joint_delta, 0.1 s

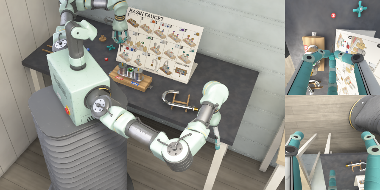R joints 128 78 -108 108 -126 134 72, 376 -454 1107, 0 0 -100, 0 100 0, 142, tips 0 -82 147, 71 41 147, -71 41 147. L joints 106 68 -99 109 -121 114 70, 436 385 1027, 1 1 -100, 41 91 1, 11, tips 0 13 146, 12 -7 147, -12 -7 146. Torso joints 382. Base. Camera -341 -1050 2205, 39 59 -71, 85 -52 3

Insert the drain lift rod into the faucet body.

R501500500500500500499500t500500500 L474415536540519491629489t500493496i490506494m510505494 B500500500
